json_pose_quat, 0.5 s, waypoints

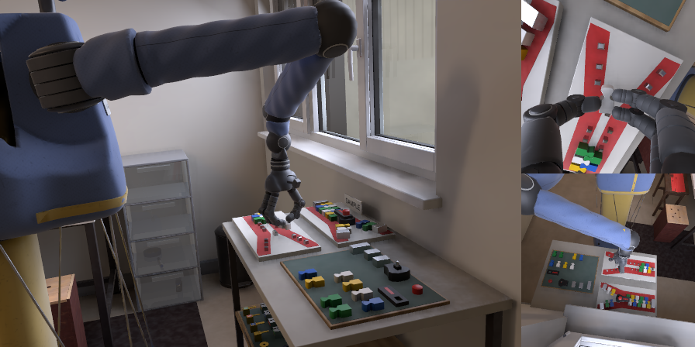R 644 -49 70, 0 0 -100, -99 -17 0, 16, tips 0 -22 159, 15 15 161, -15 17 160. Camera 59 -1309 537, 37 90 -21, 92 -39 -7
{"arm": {"position": [0.644, -0.049, 0.070], "rotation": [0.002, 0.765, -0.644, -0.001], "gripper": 0.016, "thumb": [0.000, -0.022, 0.159], "index": [0.015, 0.015, 0.161], "middle": [-0.015, 0.017, 0.160]}}

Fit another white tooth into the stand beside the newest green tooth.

{"arm": {"position": [0.637, 0.057, 0.067], "rotation": [0.000, 0.960, -0.279, -0.002], "gripper": 0.001, "thumb": [0.000, -0.016, 0.156], "index": [0.015, 0.011, 0.158], "middle": [-0.015, 0.013, 0.159]}}
